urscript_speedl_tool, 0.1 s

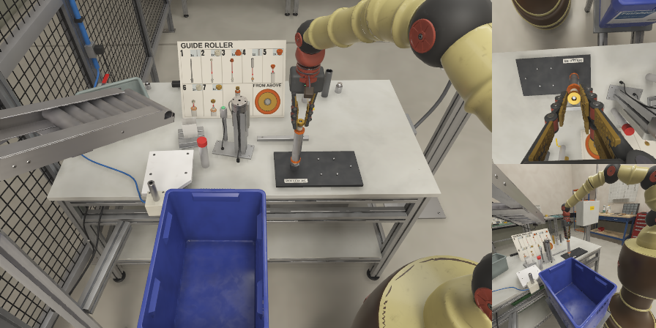R 161 736 822, 0 100 0, -100 0 2, 23. Base. Camera 976, -1 75 66, 100 1 0

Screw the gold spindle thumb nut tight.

speedl(in_tool([0.000, 0.000, 0.000, 0.03, 0.01, 1.57]), a=5)
rq_move(255)
set_base([0.000, 0.000, 0.00])
